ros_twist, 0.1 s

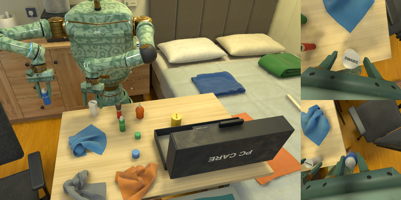R 460 -244 164, 26 4 -97, 17 -99 0, 34. L 416 -33 63, 25 -7 -96, -26 -97 1, 80. Base. Camera 1397 232 811, -80 3 -59, 4 100 0

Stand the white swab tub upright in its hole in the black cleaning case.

right_twist: {linear: {x: 0.000, y: 0.000, z: 0.000}, angular: {x: 0.00, y: 0.00, z: 0.00}}
right_gripper: {position: 0.029}
left_twist: {linear: {x: 0.000, y: 0.000, z: 0.000}, angular: {x: 0.00, y: 0.00, z: 0.00}}
left_gripper: {position: 0.077}
cmd_vel: {linear: {x: 0.000, y: 0.000}, angular: {z: 0.00}}
